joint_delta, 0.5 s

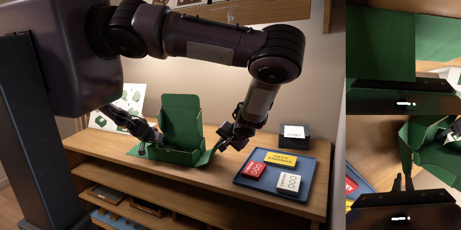R joints 39 74 -87 96 -4 12 113, 465 -277 893, 51 56 -66, -2 77 64, 9. L joints 51 25 -111 87 4 -63 108, 487 50 827, 70 2 -72, -4 100 -1, 2. Torso joints 866. Base. Camera -371 -579 1368, 79 50 -35, 49 -86 -12

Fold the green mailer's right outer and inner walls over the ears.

R501500500500499501501533 L505489474490524497500498 B500500500
